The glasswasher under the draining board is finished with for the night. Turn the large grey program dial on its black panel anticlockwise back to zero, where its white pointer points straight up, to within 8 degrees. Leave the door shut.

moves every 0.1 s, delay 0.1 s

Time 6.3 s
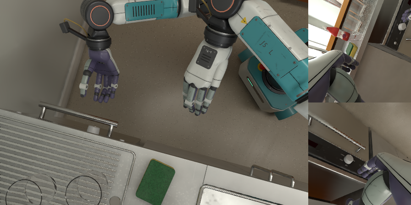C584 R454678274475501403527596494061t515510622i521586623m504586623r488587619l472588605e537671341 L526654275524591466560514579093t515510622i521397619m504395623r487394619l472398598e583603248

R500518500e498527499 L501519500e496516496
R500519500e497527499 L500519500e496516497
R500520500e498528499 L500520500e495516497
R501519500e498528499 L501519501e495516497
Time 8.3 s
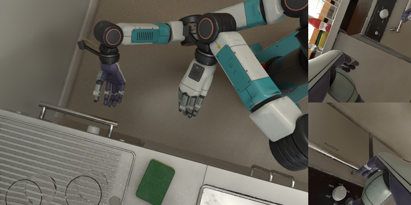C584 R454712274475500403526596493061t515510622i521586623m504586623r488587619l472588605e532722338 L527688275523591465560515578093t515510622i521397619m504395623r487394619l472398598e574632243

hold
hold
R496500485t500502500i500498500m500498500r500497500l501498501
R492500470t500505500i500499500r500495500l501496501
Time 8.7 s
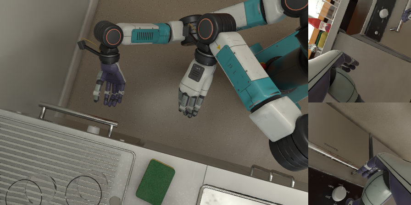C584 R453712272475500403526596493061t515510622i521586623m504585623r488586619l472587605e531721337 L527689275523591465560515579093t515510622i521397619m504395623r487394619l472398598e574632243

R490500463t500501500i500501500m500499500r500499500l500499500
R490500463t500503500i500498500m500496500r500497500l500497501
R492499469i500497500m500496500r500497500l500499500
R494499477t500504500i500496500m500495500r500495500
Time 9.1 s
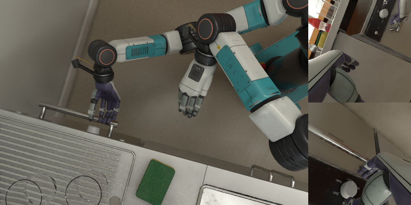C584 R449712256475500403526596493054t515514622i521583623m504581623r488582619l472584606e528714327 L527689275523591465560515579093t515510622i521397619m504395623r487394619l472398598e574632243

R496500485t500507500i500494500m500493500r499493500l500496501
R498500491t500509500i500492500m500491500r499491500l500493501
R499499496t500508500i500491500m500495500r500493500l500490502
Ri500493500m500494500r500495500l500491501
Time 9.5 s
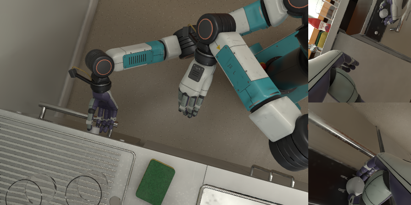C584 R448712251475500403526596493037t515522622i521575623m504573623r487573619l472577607e528712324 L527689275523591465560515579093t515510622i521397619m504395623r487394619l472398598e574632243

Rt500494500i500495500m500498500r500496500l500493501
Rt500504498i500494499m500497499r500495500l500495500
R500500500501500502500t502517495i500488498m500495498
R500499500503500513500t502525491i500485496m500493497
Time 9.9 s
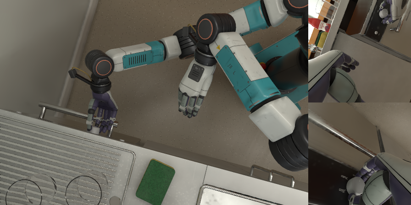C584 R448712251475500403525597494033t515522621i521570623m504569622r487567619l472569608e528712324 L527689275523591465560515579093t515510622i521397619m504395623r487394619l472398598e574632243

R500499500507500526500t502523493m500494498
R500500500510500537500t502524492i499481496m500490498r500497500l500497500
R500500501512500545500r500496500l500496500
R501500500513500549500i499482496
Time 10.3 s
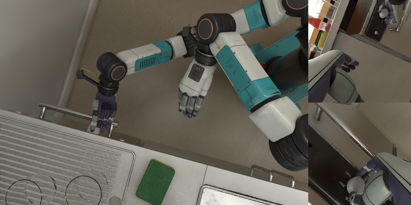C584 R448712251475500403481598505031t515523621i521569623m504568623r487565619l472567608e532719327 L527689275523591465560515579093t515510622i521397619m504395623r487394619l472398598e574632243

R501499500513500550500t501521494i500485497m501493498r500498500
R501499500513500550500t500517495i500488497m501494498e518522521
R501499500513500550500t499514497i500489498m501495499
R501499499513500550500t499511497i500491498m500496498
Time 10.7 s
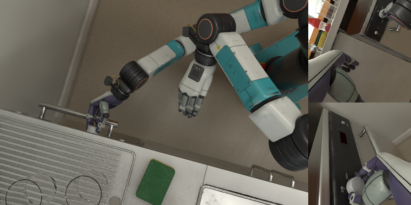C584 R447712251475500403419555521031t516522622i521569623m504568623r487562619l472565608e540730336 L527689275523591466560515579093t515510622i521397619m504395623r487394619l472398598e574632243

R501500499513500549500t499509498m500496499
R502500499513500549500t500508498i499492499
R502500500513500550500t500509498i499491499
R501500500513500550500t500510497i499489498m500494498
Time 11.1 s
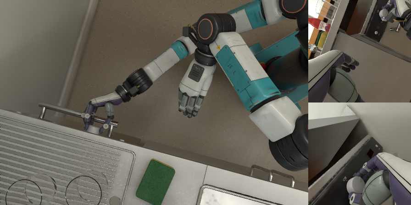C584 R448712251474501403408470524032t515523621i521570623m504569623r487562619l472564608e545735341 L527689275523591466560515579093t515510622i521397619m504395623r487394619l472398598e574632243

R501501499513499550500t500509498
R501501499513499550500t500508498i500491498m500495498
R501502499513500547500
R501502500511500538500t500510498i499490498
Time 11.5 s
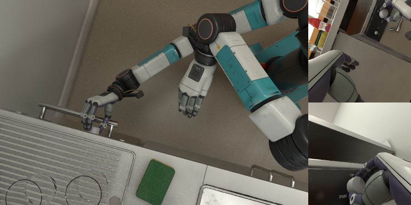C584 R448712251475500403448416514032t515522621i521570623m504569623r487562619l472564608e540731336 L527689275523591465560515579093t515510622i521397619m504395623r487394619l472398598e574632243

R501501500508499528500t501512497i499488498m501494498
R500501500504499515500t501513497i499487498m501493498
R500501500m501492498
Rt500512497m501493498
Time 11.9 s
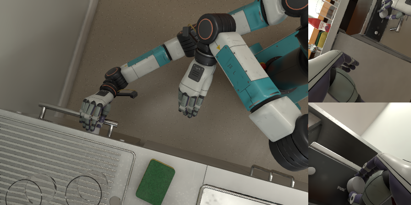C584 R448712251475500403480402506032t515523621i521570623m504569623r487562619l472564608e533721329 L527689275523591465560515579093t515510622i521397619m504395623r487394619l472398598e574632243

Rt500510498i500488498
Rt500507499i500492499m500495499
Rt500503500i500497500m500498500
Rt500500499i499500500m500501500
Rt500499500i500500499r500501500l500501500
Ri500501500r500502500l500502500
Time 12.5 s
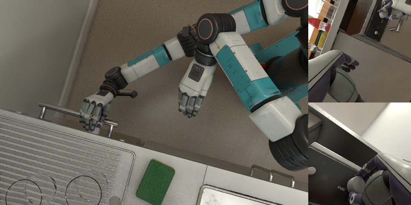C584 R448712251475500403480402505034t515522621i520572624m503571624r487562619l472565608e533721329 L527689275523591465560515579093t515510622i521397619m504395623r487394619l472398598e574632243

Rt500499500m500500499
Rt500498500r500502500l500502500
R500500501t500495500i500503500m500505500r500506500l500506500
R501499504t500492500i500510499m501509500r500512500l501509500
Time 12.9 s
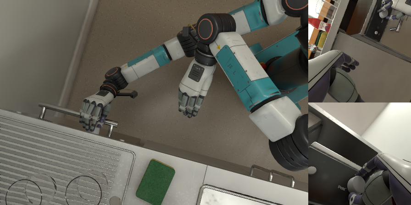C584 R448712251475500403480402505039t515520622i521575624m503573623r487566619l472568608e533721329 L527689275523591465560515579093t515510622i521397619m504395623r487394619l472398598e574632243

R503499510t500490500i500512498m501512499r500512500l500515498
R505498517t500489500i500510499m500510499r500516500l501512498
R507499527t500493500m500506500r500513500l500509498
R509499535t500497500l500507498
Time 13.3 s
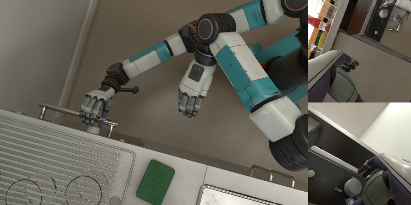C584 R450712259475500403479402505064t515508622i521587623m504586622r487584620l473584606e535726338 L527689275523591466560515579093t515510622i521397619m504395623r487394619l472398598e574632243

R510500537
R510499534t500501500i500499500
R507499526
R505499517
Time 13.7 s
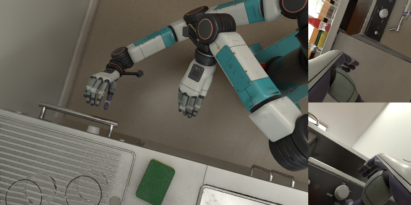C584 R454712273475500403479402505064t515508622i521587623m504587623r487588620l472588605e540730351 L527689275523591465560515579093t515510622i521397619m504395623r487394619l472398598e574632243

R503500508
hold
R500499500
hold
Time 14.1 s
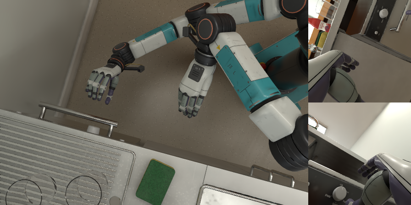C584 R454712275475500403479402505063t515509622i521587623m504587623r487588620l472588605e541731353 L527689275523591465560515579093t515510622i521397619m504395623r487394619l472398598e574632243

hold
hold
hold
hold
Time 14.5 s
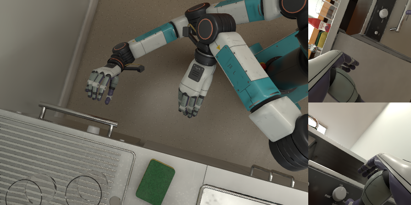C584 R454712275475500403479402505063t515509622i521587623m504587623r487588620l472588605e541731353 L527689275523591465560515579093t515510622i521397619m504395623r487394619l472398598e574632243

hold
hold
hold
hold
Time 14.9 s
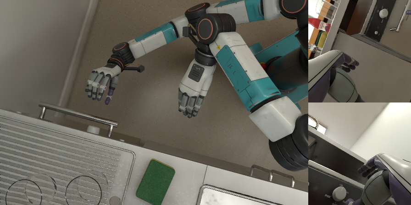C584 R454712275475500403479402505063t515509622i521587623m504587623r487588620l472588605e541731353 L527689275523591465560515579093t515510622i521397619m504395623r487394619l472398598e574632243

done
